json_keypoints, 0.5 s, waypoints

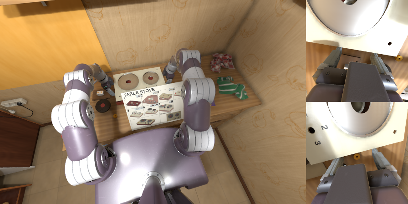R 584 -259 74, 18 15 -97, 98 -3 18, 90. L 583 165 78, 1 -20 -98, -100 0 -1, 90. Base. Camera 9 -15 831, 46 -11 -88, -23 -97 0
{"right": {"points": [563.1, -276.8, 190.9, 530.3, -256.9, 64.6, 638.5, -260.2, 83.9]}, "left": {"points": [582.6, 188.5, 195.8, 528.2, 165.2, 77.8, 638.2, 165.1, 78.4]}, "base": [0.0, 0.0, 0.000]}

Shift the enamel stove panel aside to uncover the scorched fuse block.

{"right": {"points": [570.5, -335.6, 191.4, 537.6, -314.3, 65.3, 645.9, -317.7, 84.5]}, "left": {"points": [589.6, 120.9, 198.3, 535.4, 95.9, 80.6, 645.5, 95.5, 81.4]}, "base": [0.1, 0.1, 0.000]}
